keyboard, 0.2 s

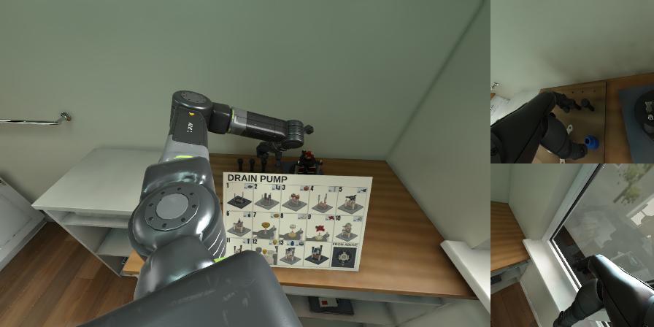R 498 180 -87, 0 100 0, 91 0 42, 96, tips 15 -12 123, 21 106 124, 4 106 125, -13 107 122, -28 104 102. L 100 515 607, 0 100 2, 55 1 -84, 71, tips 15 -4 125, 23 -90 126, 6 -90 125, -10 -41 66, -21 -39 59. Base. Head 65 41. Camera 1488, 0 65 76, 100 0 0

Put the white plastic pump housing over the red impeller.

L> a44 f7 s14 q6 z5 thumb 0 8 -1 index 0 -4 0 middle 0 -5 1 ring 0 0 1 little 0 0 2
